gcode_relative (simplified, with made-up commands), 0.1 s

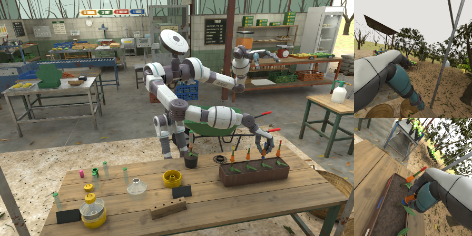R 859 184 214, 21 -6 -98, 57 82 8, 12, tips 21 39 153, 34 71 155, 9 71 154. L 590 450 714, 81 -20 -55, -49 -75 -44, 119, tips 21 14 152, 30 -130 154, 6 -130 154. Base. Camera 1609 -964 1041, -77 48 -42, 54 84 -2

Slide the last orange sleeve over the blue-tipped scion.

T1 G91 G1 X0.3 Y0.5 Z-4.5 A0.0 B0.0 C0.0 S0.0
T1 M100 (thumb) -0.1 -3.0 1.0
T1 M100 (index) 0.4 2.1 0.3
